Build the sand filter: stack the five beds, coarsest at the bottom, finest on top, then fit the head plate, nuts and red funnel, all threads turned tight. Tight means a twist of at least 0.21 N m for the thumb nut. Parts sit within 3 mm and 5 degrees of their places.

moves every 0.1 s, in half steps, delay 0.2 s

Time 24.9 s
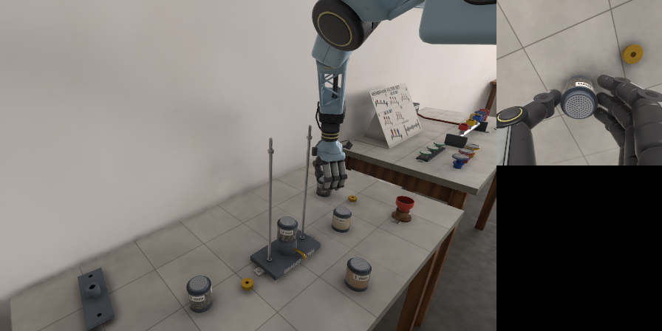C525 R574631490500600500528500404054t500460676i530536678m500537678r470537678e552489402

Ri500495500r500495500
Ri500495500r500496500
Ri500495500r500496500
Ri500495500r500496500
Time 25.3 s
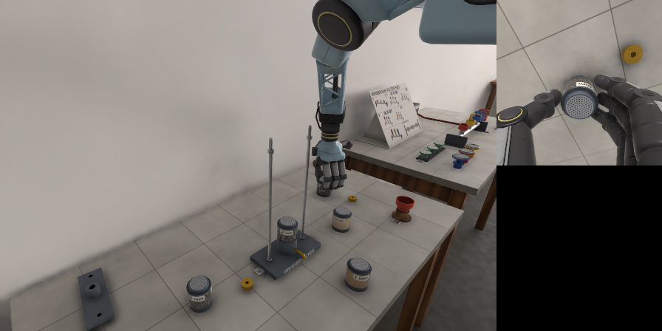C525 R574631490500600500528500404055t500460676i530529678m500538678r470530678e552489402

Ri500495500r500496500
Ri500495500r500496500
Ri500495500r500495500
Ri500495500r500501500
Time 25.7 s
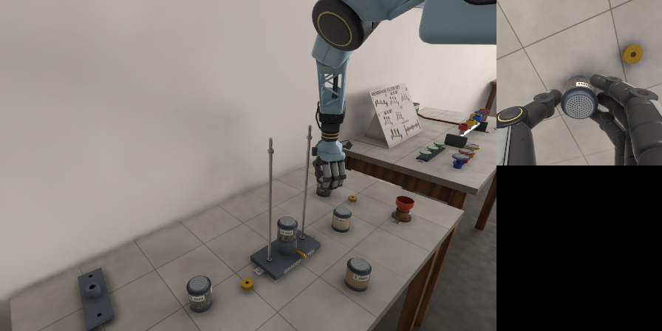C525 R574631490500600500528500404055t500460676i530524678m500538678r470526678e552489402

Ri500495500r500501500
Ri500495500
Rt500502500i500499500m500499500r500499500
Rt500509498i500496498m500495499r500495499
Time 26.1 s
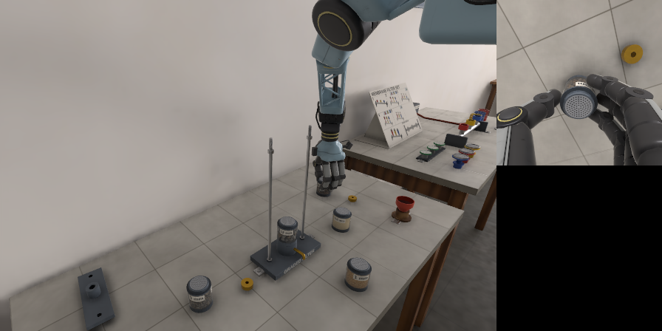C525 R574630490500600500528500404055t500460676i530519678m500538678r470525678e552489402

Rt500517496i500493497m500491498r500491498
Rt500521495i500491496m500490498r500490497
R500484498t500519495
R500460498t500520495i500489496m500489498r500490497
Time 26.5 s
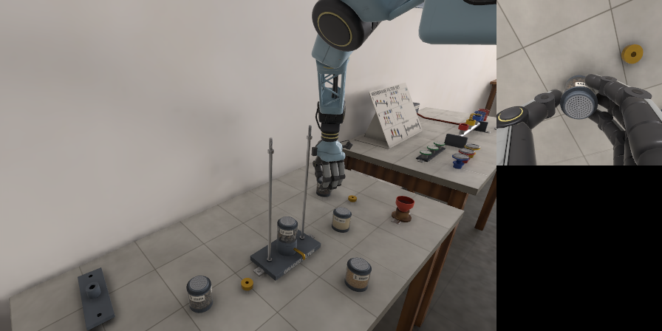C525 R574631490500600500528500404051t500462676i530517678m500536678r470523678e552489402

R498426496t500519495m500488498
R501398488e459392511
R501394468i500490497e450378504
R501406442e450372496
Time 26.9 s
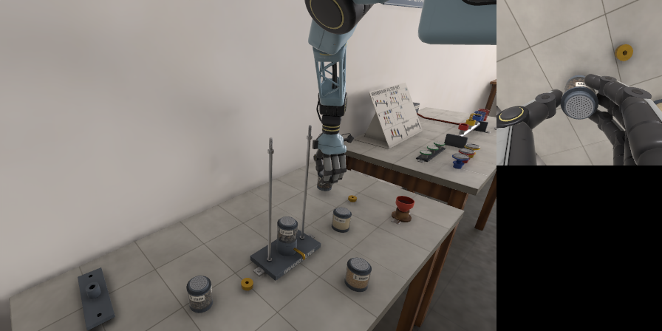C525 R574621490500600501528501404050t500463676i530516678m500536678r470523678e548482403

R501428414
R503442396
R504454384
R504456378
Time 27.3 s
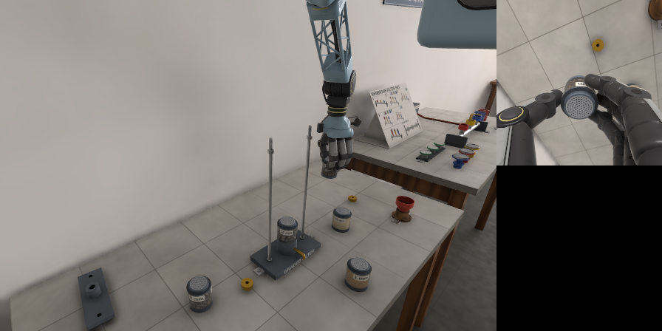C525 R575604477500600501528501404050t500463676i530516678m500536678r470523678e538456403

R502456376
R504456376
R502456376
R502456376
